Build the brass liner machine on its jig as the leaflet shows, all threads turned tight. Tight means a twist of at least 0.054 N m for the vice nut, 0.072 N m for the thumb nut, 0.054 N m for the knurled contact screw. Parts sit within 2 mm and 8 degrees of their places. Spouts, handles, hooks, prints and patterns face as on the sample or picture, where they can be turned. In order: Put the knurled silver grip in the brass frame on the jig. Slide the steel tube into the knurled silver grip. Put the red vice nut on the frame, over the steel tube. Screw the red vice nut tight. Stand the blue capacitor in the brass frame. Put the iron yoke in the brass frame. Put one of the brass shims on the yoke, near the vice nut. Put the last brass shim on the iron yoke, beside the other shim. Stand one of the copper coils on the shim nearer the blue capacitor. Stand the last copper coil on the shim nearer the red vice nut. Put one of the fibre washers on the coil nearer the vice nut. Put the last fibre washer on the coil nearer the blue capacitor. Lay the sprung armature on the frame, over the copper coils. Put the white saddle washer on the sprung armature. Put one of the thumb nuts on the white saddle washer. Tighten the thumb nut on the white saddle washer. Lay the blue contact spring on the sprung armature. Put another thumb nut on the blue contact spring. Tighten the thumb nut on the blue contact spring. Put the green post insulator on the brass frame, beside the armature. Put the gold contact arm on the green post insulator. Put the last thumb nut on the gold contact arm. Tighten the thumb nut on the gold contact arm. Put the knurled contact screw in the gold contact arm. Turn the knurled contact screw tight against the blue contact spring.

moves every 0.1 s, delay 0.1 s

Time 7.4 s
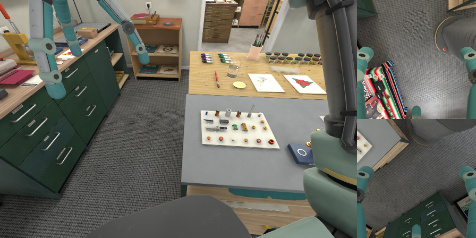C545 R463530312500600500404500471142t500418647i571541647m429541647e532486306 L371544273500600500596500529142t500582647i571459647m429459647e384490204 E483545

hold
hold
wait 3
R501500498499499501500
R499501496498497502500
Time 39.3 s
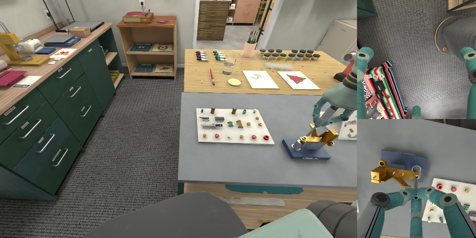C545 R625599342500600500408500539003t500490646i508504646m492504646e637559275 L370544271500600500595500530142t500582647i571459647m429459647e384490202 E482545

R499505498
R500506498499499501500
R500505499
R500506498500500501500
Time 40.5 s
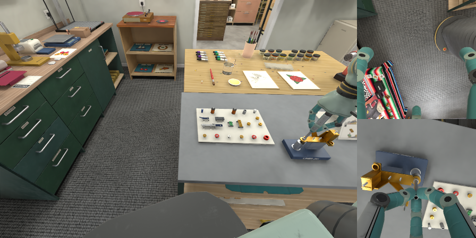C545 R625606342497600498408498538003t500490646i508504646m492504646e637560274 L370544271500600500595500530142t500582647i571459647m429459647e384490202 E482545

R499505498
R499506498
R499506498
R499506499
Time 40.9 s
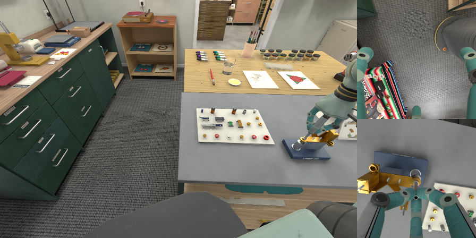C545 R625609341497600498408498538003t500490646i508504646m492504646e638561274 L370544271500600500595500530142t500582647i571459647m429459647e384490202 E482545

R499505499501500499500
R499505499
R499505499
R499505499500500499500
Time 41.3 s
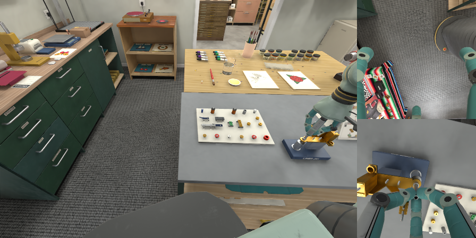C545 R625611342498600499408498538003t500490646i508504646m492504646e638561273 L370544271500600500595500530142t500582647i571459647m429459647e384490202 E482545

R499505499
R499505499
R500506499
R500506498
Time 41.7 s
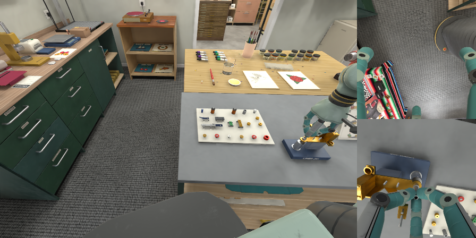C545 R625614342499600499408499538003t500490646i508504646m492504646e638561273 L370544271500600500595500530142t500582647i571459647m429459647e384490202 E482545

R500506498i487492491m510492493
R500505498
R499505499
R499505499
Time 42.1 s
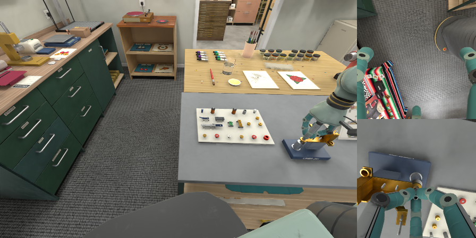C545 R625616341499600499408499538003t500490646i508504646m492504646e638561273 L370544271500600500595500530142t500582647i571459647m429459647e384490202 E482545

hold
R500501499
hold
hold
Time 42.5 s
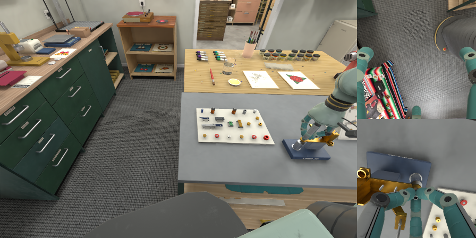C545 R625618342499600499408499538003t500490646i508504646m492503646e638561273 L370544271500600500595500530142t500582647i571459647m429459647e384490202 E482545

hold
Rt500505497i493496496m506496496
Rt500501500i499500500m501500500
Rt500499500i501501500m499501500
Rt500497500i502501500m498501500
Rt500496499i503501499m497501499
